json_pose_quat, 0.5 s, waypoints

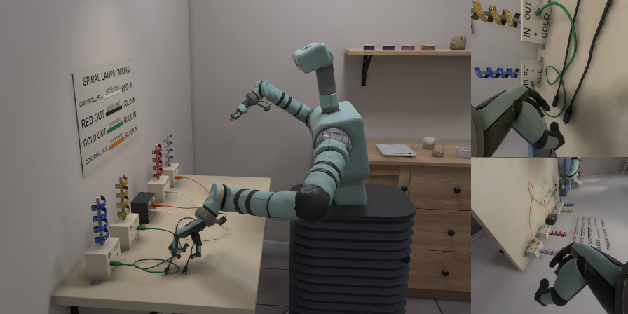R 462 -420 244, 66 -21 -72, 30 95 0, 15, tips 14 20 91, 14 59 92, 5 36 62. L 490 490 37, -4 60 -80, -100 -7 0, 14, tips 14 -19 90, 14 -57 91, 5 -36 62. Base. Camera 225 1574 659, 11 -95 -28, -99 -11 0
{"right": {"position": [0.462, -0.420, 0.244], "rotation": [0.371, 0.141, 0.916, -0.055], "gripper": 0.015, "thumb": [0.014, 0.020, 0.091], "index": [0.014, 0.059, 0.092], "middle": [0.005, 0.036, 0.062]}, "left": {"position": [0.490, 0.490, 0.037], "rotation": [0.215, -0.695, 0.645, 0.232], "gripper": 0.014, "thumb": [0.014, -0.019, 0.090], "index": [0.014, -0.057, 0.091], "middle": [0.005, -0.036, 0.062]}, "base": [0.000, 0.000, 0.000]}

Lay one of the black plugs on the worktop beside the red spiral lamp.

{"left": {"position": [0.489, 0.493, 0.025], "rotation": [0.217, -0.694, 0.648, 0.227], "gripper": 0.012, "thumb": [0.014, -0.023, 0.090], "index": [0.015, -0.055, 0.091]}}
